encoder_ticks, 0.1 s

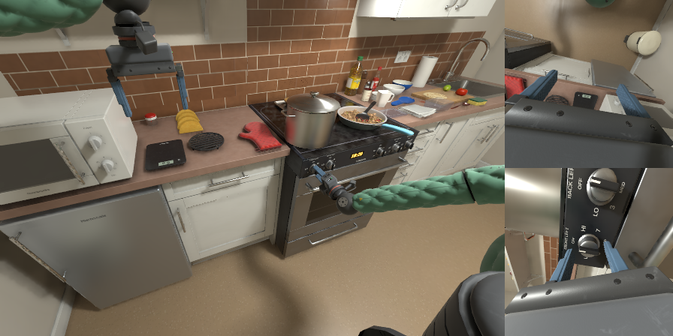R joints 81 80 -125 108 -60 -53 30, 728 -585 852, 100 -1 0, 0 -42 -91, 55. L joints 112 31 -86 110 113 -98 81, 642 6 1280, 0 0 -100, 0 100 0, 110. Torso joints 682. Camera 143 -36 1454, 74 -28 -61, -36 -93 0
2974,2956,621,3281,1364,1446,2393,55,3319,2403,1070,3296,3328,937,2967,110,682

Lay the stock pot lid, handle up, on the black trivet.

2963,2983,630,3328,1412,1410,2353,55,3319,2403,1070,3296,3328,937,2966,110,682
